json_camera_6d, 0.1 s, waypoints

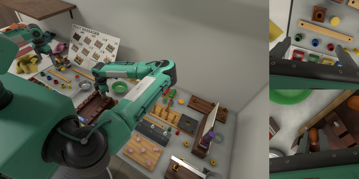R -203 38 969, -6 69 72, 48 65 -59, 22. L -603 -201 1035, -6 69 73, 92 32 -23, 110. Base. Camera 780, 6 -68 -73
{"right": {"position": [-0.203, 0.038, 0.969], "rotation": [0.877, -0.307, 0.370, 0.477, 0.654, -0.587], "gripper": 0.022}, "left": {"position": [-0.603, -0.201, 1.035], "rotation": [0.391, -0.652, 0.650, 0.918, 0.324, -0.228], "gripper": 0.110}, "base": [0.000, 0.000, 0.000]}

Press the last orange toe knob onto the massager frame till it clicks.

{"right": {"position": [-0.204, 0.047, 0.978], "rotation": [0.876, -0.306, 0.372, 0.477, 0.654, -0.587], "gripper": 0.000}, "left": {"position": [-0.602, -0.201, 1.035], "rotation": [0.392, -0.652, 0.649, 0.918, 0.325, -0.228], "gripper": 0.110}, "base": [0.000, 0.000, 0.000]}
